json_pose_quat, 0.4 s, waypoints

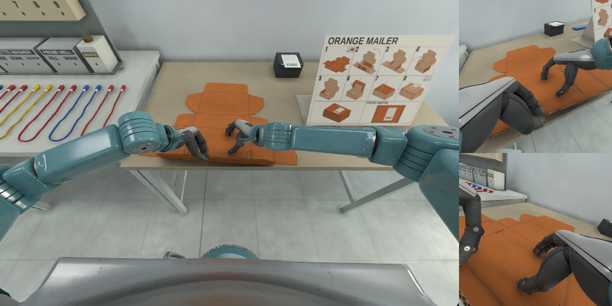R 519 5 20, -1 48 -88, 99 16 7, 64, tips 17 9 125, 21 88 126, 4 87 125. L 440 82 60, -18 -48 -86, -98 -1 21, 1, tips 14 -31 123, 20 -41 119, 4 -52 126. Base. Head 1 57. Camera 157 1 501, 55 1 -84, 2 -100 0
{"right": {"position": [0.519, 0.005, 0.020], "rotation": [0.164, -0.622, -0.742, -0.186], "gripper": 0.064, "thumb": [0.017, 0.009, 0.125], "index": [0.021, 0.088, 0.126], "middle": [0.004, 0.087, 0.125]}, "left": {"position": [0.440, 0.082, 0.060], "rotation": [0.243, 0.703, -0.660, 0.103], "gripper": 0.001, "thumb": [0.014, -0.031, 0.123], "index": [0.020, -0.041, 0.119], "middle": [0.004, -0.052, 0.126]}, "base": [0.000, 0.000, 0.000], "head": [0.017, 0.991]}

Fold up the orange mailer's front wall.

{"right": {"position": [0.518, 0.004, 0.015], "rotation": [0.162, -0.623, -0.743, -0.180], "gripper": 0.067, "thumb": [0.015, 0.008, 0.125], "middle": [0.004, 0.088, 0.125]}, "left": {"position": [0.442, 0.084, 0.054], "rotation": [0.269, 0.710, -0.647, 0.070], "gripper": 0.000, "thumb": [0.020, -0.066, 0.106], "index": [0.019, -0.029, 0.112], "middle": [0.005, -0.034, 0.116]}}
